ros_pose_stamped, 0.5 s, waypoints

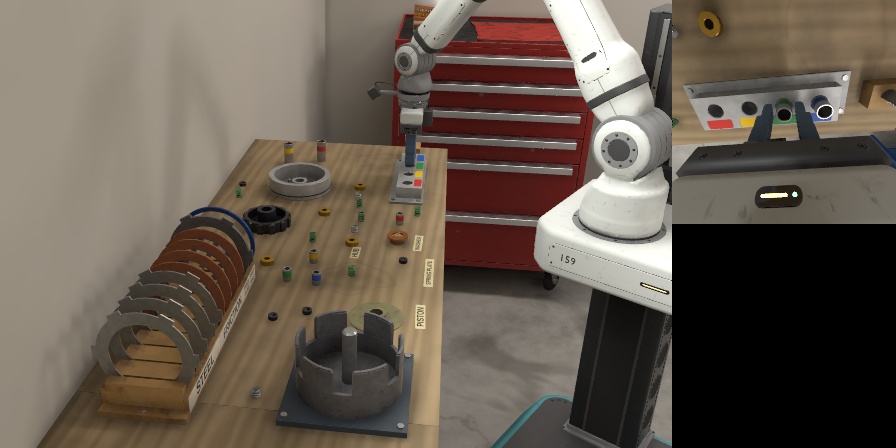R 26 -495 53, 0 0 -100, -85 -53 0, 29. Base. Camera 1360 407 666, -69 -58 -44, -64 76 0
pose: {position: {x: 0.0264, y: -0.4947, z: 0.0525}, orientation: {x: 0.875, y: -0.485, z: 0.000, w: 0.003}}
gripper: {position: 0.0290}
base: {forward: 0.0000, left: 0.0000, turn_left: 0.000}

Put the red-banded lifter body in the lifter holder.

pose: {position: {x: 0.0263, y: -0.4948, z: 0.0705}, orientation: {x: 0.875, y: -0.485, z: 0.001, w: 0.003}}
gripper: {position: 0.0373}
